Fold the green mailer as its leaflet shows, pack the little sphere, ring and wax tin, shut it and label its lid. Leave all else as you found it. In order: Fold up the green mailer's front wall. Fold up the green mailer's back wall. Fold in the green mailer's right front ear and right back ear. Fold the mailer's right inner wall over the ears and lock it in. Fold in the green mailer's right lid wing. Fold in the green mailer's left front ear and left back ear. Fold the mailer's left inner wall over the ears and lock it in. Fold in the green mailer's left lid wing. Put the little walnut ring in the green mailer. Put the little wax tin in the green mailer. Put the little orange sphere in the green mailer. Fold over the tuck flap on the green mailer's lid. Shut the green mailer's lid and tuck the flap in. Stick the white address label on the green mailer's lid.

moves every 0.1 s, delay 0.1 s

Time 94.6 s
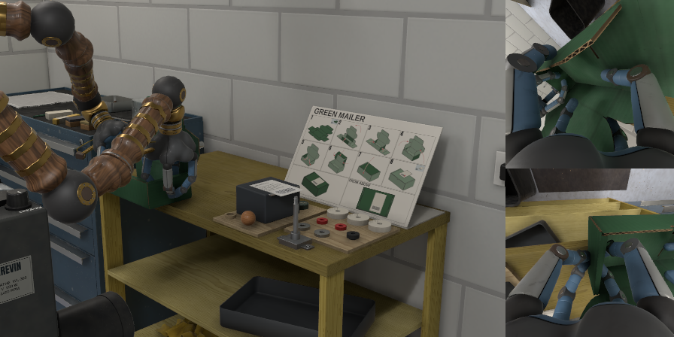C516 R446639671497597522506478597014t500490673i524502672m501524672r490499675e406610569 L417636710557566451449575541073t500542679i593505680m500450679r443484681e378529659

R500498499504499503500
R499499499503499503500
Ri485497492m497482489
R498502500500500500500m496482489
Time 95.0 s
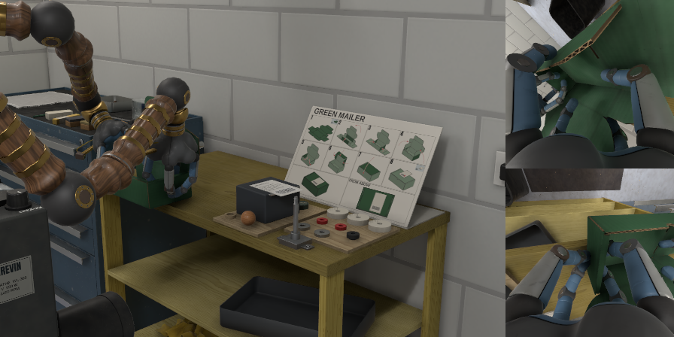C516 R447638671493596526507474596015t500491674i525502673m502525673r490499675e405611568 L417636710558566451449575541073t500542679i593505680m500450679r443484681e378529659

R498504500499500498500
hold
R498501500500499500500
Ri486496492
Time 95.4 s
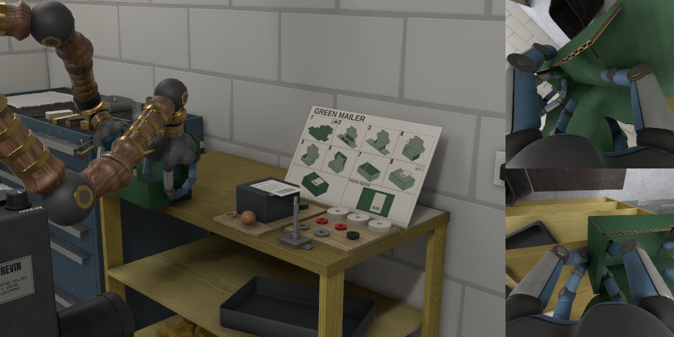C516 R446639671495597525506476597014t500491674i524502673m501525673r490500675e405611568 L417636710557566452448575542073t500543679i593505680m500450679r443484681e378529658

hold
R499501501m496482489
R502500503501499500500 L501503501
R505500505501497500500 L503503502
R506500506501496501500 L503503503
